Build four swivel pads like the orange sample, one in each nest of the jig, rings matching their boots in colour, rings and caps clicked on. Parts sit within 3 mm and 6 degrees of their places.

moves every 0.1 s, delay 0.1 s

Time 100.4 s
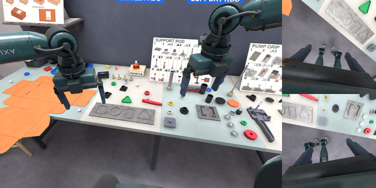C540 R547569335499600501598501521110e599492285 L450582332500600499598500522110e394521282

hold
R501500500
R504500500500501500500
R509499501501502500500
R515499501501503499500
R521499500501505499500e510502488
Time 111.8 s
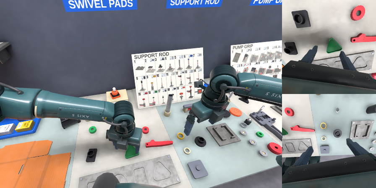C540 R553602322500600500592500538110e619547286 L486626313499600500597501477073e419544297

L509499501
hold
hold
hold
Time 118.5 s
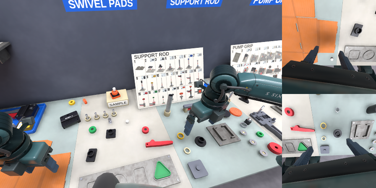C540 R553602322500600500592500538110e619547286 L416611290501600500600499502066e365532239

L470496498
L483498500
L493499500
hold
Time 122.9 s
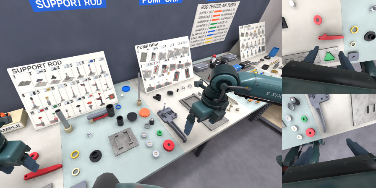C540 R553602322500600500592500538110e617547285 L407610289500600500600500505066e362534229

B519462484
B518462484
B518462484
B518462484
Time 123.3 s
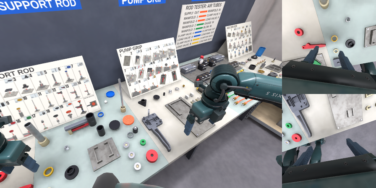C540 R553602322500600500592500538110e619547286 L407610289500600500600500505066e363534232

B518462484
B518463485
B517465485
B516466486
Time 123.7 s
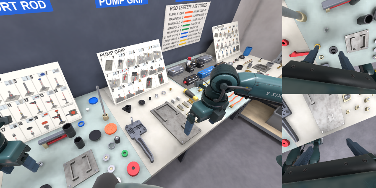C540 R553602322500600500592500538110e617547285 L407610289500600500600500505066e361534229

B515468487
B515470488
B514472488
B512474489
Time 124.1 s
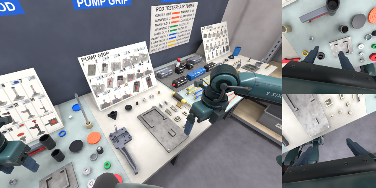C540 R553602322500600500592500538110e619547286 L407610289500600500600500505066e363534231

B511477491
B510480492
B508483493
B506486494
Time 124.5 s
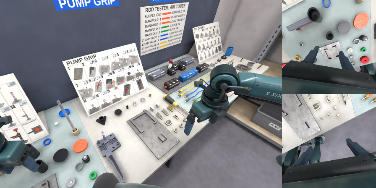C540 R553602322500600500592500538110e618547285 L407610289500600500600500505066e362534230

B505489495
B504493497
B502496498
hold
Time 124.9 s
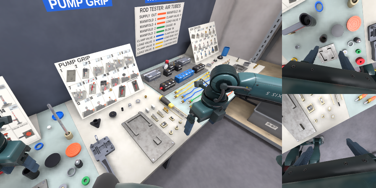C540 R553602322500600500592500539110e619547285 L407610289500600500600500505066e363534231

hold
hold
hold
hold
R488502503500500500460
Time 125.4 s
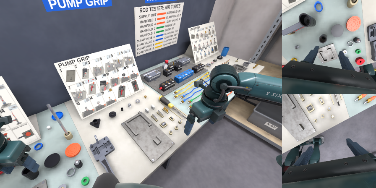C540 R553602322500600500592500538110e619547286 L407610289500600500600500505066e363534231

R475504507501499500460
R462507511501499500460
R453508512502499501460
R449508513502499501460
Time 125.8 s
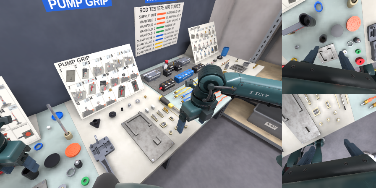C540 R543603325500600501592500539090e612551295 L407610289500600500600500505066e363534232

R449508514502499501463
R449508514502499501500
R449508514502499501500
R449508514502498501500
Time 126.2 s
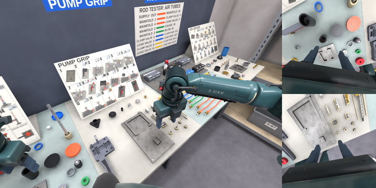C540 R520607331499600503591500541054e593558310 L407610289500600500600500505066e363534231

R449508514502498502500
R449508514502499502500
R449509514503499501500
R449509514503498501500
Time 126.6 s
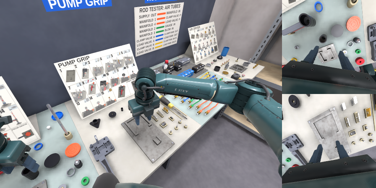C540 R495611338497600506590500543044e567562320 L407610289500600500600500505066e363534232

R449508514
R449508514502499502500
R449508514502499502500
R449508515502499501500
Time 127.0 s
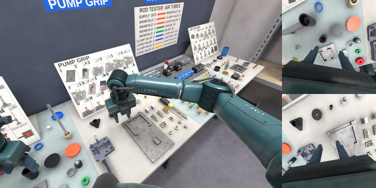C540 R475615344496600508590500544044e550563322 L407610289500600500600500505066e363534232

R449508515503498501500
R451510514503498502500
R456512513
R469512510502499501500
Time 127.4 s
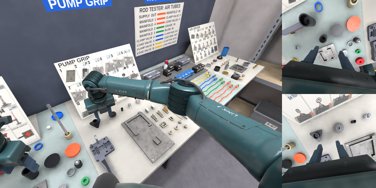C540 R450619351494599511589500546044e520561315 L407610289500600500600500505066e363534232

R482511506
R493507504
R498503502
hold
